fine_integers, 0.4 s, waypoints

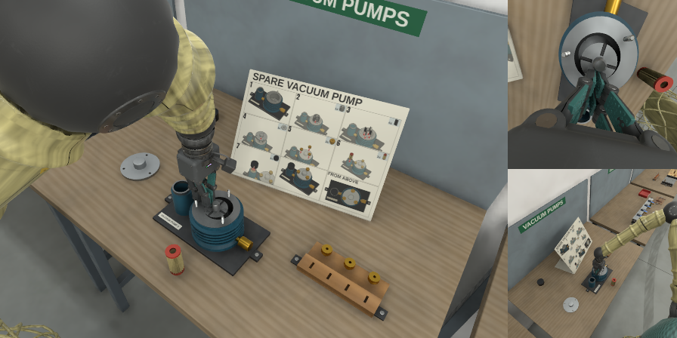R 636 -304 991, 0 -1 -100, -100 0 0, 3. Base. Camera 237 -739 1653, 58 42 -70, 60 -80 2
63552,-30378,99088,22163,-22124,68,285,0,0,0

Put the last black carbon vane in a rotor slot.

63508,-30299,99054,22157,-22113,68,1785,7,1,1
